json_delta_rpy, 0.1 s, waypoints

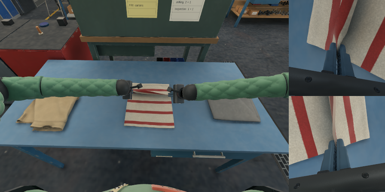R 708 -170 844, 56 33 -76, 81 -1 59, 3. L 737 87 843, 58 -15 -80, -81 1 -59, 4. Base. Head 0 50. Camera 141 -1 1520, 64 0 -77, 0 -100 0

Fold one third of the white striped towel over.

{"right": {"position": {"x": -8.0, "y": -0.3, "z": -8.7}, "rotation": {"roll": 0.1, "pitch": -2.0, "yaw": 0.0}, "grip": 0.00}, "left": {"position": {"x": -7.3, "y": -0.1, "z": -7.7}, "rotation": {"roll": 0.0, "pitch": -2.0, "yaw": 0.0}, "grip": 0.00}, "base": {"forward": 0.0, "left": -0.5, "turn_left": 0.0}, "head": {"pan": 0.3, "tilt": -0.1}}
